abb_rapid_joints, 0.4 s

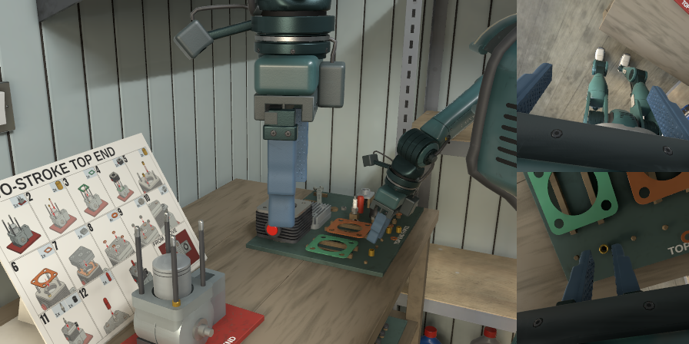R joints 82 111 -127 136 -145 50 71, 239 -429 61, 31 -13 -94, -42 -91 -1, 22. L joints 137 47 -115 119 122 -86 64, 357 179 359, 0 0 -100, 0 -100 0, 110. Torso joints 485. Base. Camera 307 642 516, 16 -94 -29, -99 -17 0
T_ROB_R: MoveAbsJ [82.1,110.7,-126.5,135.6,-144.7,49.6,71.3], vmax, fine, tool0;
T_ROB_R: g_MoveTo 22.1;
T_ROB_L: MoveAbsJ [136.7,46.5,-114.9,119.1,122.2,-85.6,64.4], vmax, fine, tool0;
T_ROB_L: g_MoveTo 110.0;
Set_torso [485.2];
Set_base [0.0,0.0,0.0];

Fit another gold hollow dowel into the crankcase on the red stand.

T_ROB_R: MoveAbsJ [82.4,108.9,-128.9,134.2,-147.0,48.5,73.8], vmax, fine, tool0;
T_ROB_L: MoveAbsJ [136.7,46.5,-114.9,119.0,122.2,-85.5,64.4], vmax, fine, tool0;
Set_base [-0.1,-0.1,0.0];
